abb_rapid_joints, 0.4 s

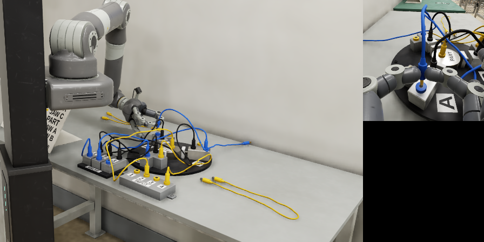R joints -51 75 10 90 153 -111 118, 453 214 98, 43 -87 -25, -90 -44 -2, 5, tips 0 -16 159, 30 94 176, 0 12 162, -30 94 177. Torso joints 880. Base. Camera -277 -1301 636, 46 84 -30, 88 -47 6
MoveAbsJ [-50.7,74.9,10.1,89.7,152.9,-111.4,117.9], vmax, fine, tool0;
g_MoveTo 4.7;
Set_thumb [0.0,-16.4,158.8];
Set_index [30.3,93.9,176.3];
Set_middle [0.0,11.6,161.9];
Set_ring [-30.3,94.2,176.8];
Set_torso [879.7];
Set_base [0.0,0.0,0.0];

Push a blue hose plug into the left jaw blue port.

MoveAbsJ [-52.3,77.0,8.3,86.9,155.6,-114.2,118.1], vmax, fine, tool0;
g_MoveTo 0.0;
Set_thumb [0.0,-7.4,152.8];
Set_index [30.3,92.5,177.6];
Set_middle [0.0,-5.4,151.8];
Set_ring [-30.3,92.1,177.6];
